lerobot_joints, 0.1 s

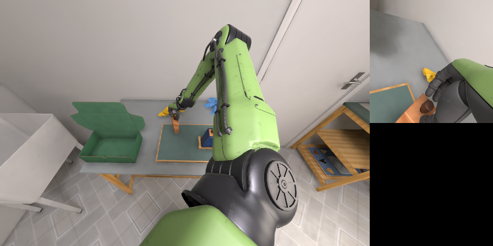R joints -58 128 99 -17 137, 513 -430 158, 0 0 -100, 98 -18 0, 32, tips 15 23 125, 24 71 125, 6 70 125, -10 40 66. Torso joints 772. Base. Head -49 49. Camera 102 -59 725, 44 -50 -75, -75 -66 0
{"j1.pos": -58.5, "j2.pos": 128.5, "j3.pos": 98.6, "j4.pos": -16.8, "j5.pos": 137.0, "grip.pos": 33, "thumb_x.pos": 14.6, "thumb_y.pos": 23.5, "thumb_z.pos": 124.6, "index_x.pos": 23.7, "index_y.pos": 70.8, "index_z.pos": 125.4, "middle_x.pos": 6.5, "middle_y.pos": 70.4, "middle_z.pos": 125.2, "ring_x.pos": -9.9, "ring_y.pos": 40.0, "ring_z.pos": 66.1, "t1.pos": 772.1, "forward.pos": 0.0, "left.pos": 0.0, "turn_left.pos": 0.0, "pan.pos": -48.7, "tilt.pos": 48.7}

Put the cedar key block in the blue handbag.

{"j1.pos": -58.5, "j2.pos": 128.4, "j3.pos": 98.6, "j4.pos": -16.9, "j5.pos": 137.0, "grip.pos": 23, "thumb_x.pos": 14.6, "thumb_y.pos": 29.5, "thumb_z.pos": 124.6, "index_x.pos": 23.7, "index_y.pos": 65.8, "index_z.pos": 125.5, "middle_x.pos": 6.5, "middle_y.pos": 65.4, "middle_z.pos": 125.2, "ring_x.pos": -9.8, "ring_y.pos": 40.3, "ring_z.pos": 66.9, "t1.pos": 772.1, "forward.pos": 0.1, "left.pos": 0.0, "turn_left.pos": 0.0, "pan.pos": -48.7, "tilt.pos": 48.7}
